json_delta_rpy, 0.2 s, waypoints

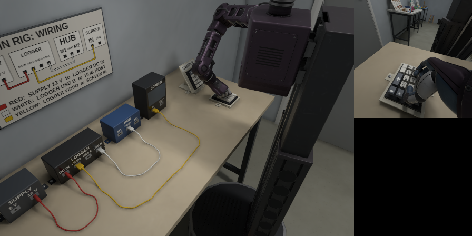R 223 -295 40, -7 -53 -85, -95 30 -11, 17, tips 14 18 91, 14 60 91, 5 36 62, -8 33 55, -18 33 50. Base. Camera 42 774 730, 29 -72 -63, -93 -38 0

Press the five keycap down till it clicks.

{"arm": {"position": {"x": 3.1, "y": -0.3, "z": 0.2}, "rotation": {"roll": -0.4, "pitch": -1.7, "yaw": 0.0}, "grip": 0.20, "thumb": {"thumb_x": 0.1, "thumb_y": 0.8, "thumb_z": 0.0}, "index": {"index_x": -0.1, "index_y": -0.7, "index_z": 0.0}, "middle": {"middle_x": 0.0, "middle_y": 0.0, "middle_z": 0.1}, "ring": {"ring_x": 0.0, "ring_y": 0.0, "ring_z": -0.6}, "little": {"little_x": 0.3, "little_y": 0.1, "little_z": -0.6}}, "base": {"forward": -0.1, "left": 0.1, "turn_left": 0.0}}
